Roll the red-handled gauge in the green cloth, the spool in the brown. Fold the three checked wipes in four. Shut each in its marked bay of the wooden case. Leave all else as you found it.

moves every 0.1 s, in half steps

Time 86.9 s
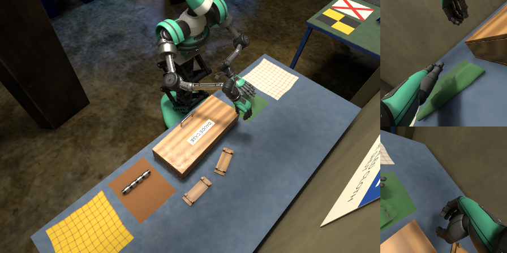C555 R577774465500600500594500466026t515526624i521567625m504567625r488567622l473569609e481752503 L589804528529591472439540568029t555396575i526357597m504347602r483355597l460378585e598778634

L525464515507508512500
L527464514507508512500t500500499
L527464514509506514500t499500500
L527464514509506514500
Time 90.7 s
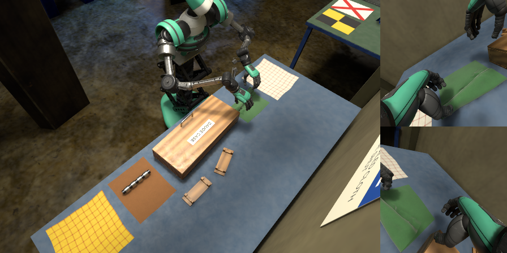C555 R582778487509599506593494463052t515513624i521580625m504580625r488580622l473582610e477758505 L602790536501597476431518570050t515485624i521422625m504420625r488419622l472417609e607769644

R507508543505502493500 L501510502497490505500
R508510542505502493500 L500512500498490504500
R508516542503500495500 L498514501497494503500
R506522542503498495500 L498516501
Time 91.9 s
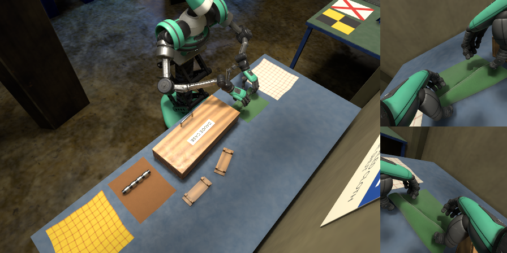C555 R585795507523597511592483465052t515513624i521580625m504580625r488580622l473582610e469770511 L602801536499597474426517565052t515487624i521420625m504420625r488419622l472417609e604774647

R499544506 L500518500
R500542503 L500518500
R501536502 L500516500
R500528500 L498512501
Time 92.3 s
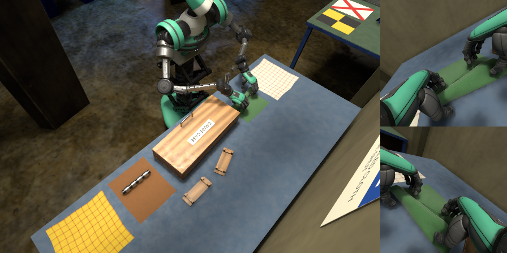C555 R585804507523597512592483465052t515513624i521580625m504580625r488580622l473582610e468773513 L602805536499597474426517565052t515487624i521420625m504420625r488419622l472417609e604774648

R500520500 L500508500
R500514500 L500506500
R500508500
hold
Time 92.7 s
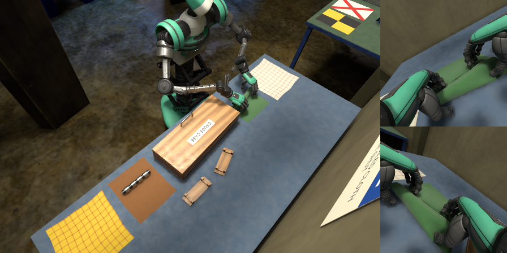C555 R585806507523597512592483465052t515513624i521580625m504580625r488580622l473582610e467774514 L602806536499597474426517565052t515487624i521420625m504420625r488419622l472417609e604775648

hold
hold
R500496500t500506500i500495500m500495500r500495500l500497500 Lt500495500i500505500m500505500r500505500l500505500
hold
Rm500495500r500495500l500497500 Lt500495500r500505500l500505500
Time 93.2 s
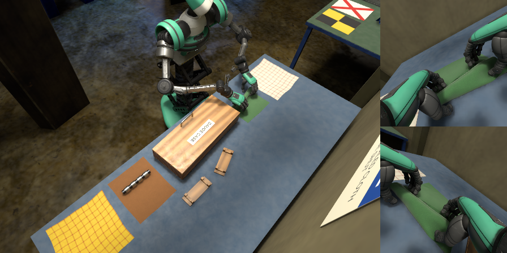C555 R585806507523597512592483465043t515518624i521576625m504576625r488576622l473580610e467774514 L602806536499597474426517565044t515483624i521424625m504424625r488423622l472422609e604775648

Rt500504500i500496500m500495500r500495500l500497500 Lt500496500i500504500m500504500r500505500l500505500
Ri500496500m500495500r500495500l500497500 Lt500496500i500504500m500504500r500505500l500505500
Rt500503500i500496500m500495500r500495500l500497500 Lt500496500i500504500m500504500r500505500l500505500
Rt500503500i500496500m500495500r500495500l500497500 Lt500496500i500504500m500504500r500505500l500505500
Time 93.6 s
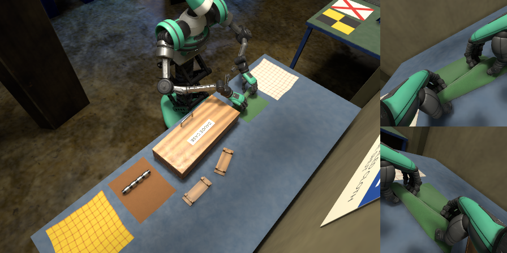C555 R585806507523597511592483465035t515521624i521572625m504571625r488570622l473576610e467774514 L602806536499597474426517565036t515479624i521428625m505428625r488429622l472427609e604775648

Rt500503500i500496500m500495500r500495500l500496500 Lt500496500i500504500m499504500r500505500l500505500
Rt500503500i500496500m500495500r500495500 Lt500496500i500504500m499504500r500505500l500505500
Rt500503500i500496500m500495500r500495500l500496500 Lt500496500i500504500m500504500r500505500l500505500
Rt500504500i500496500m500495500r500495500l500496500 Lt500496500i500505500m500504500r500505500l501505500
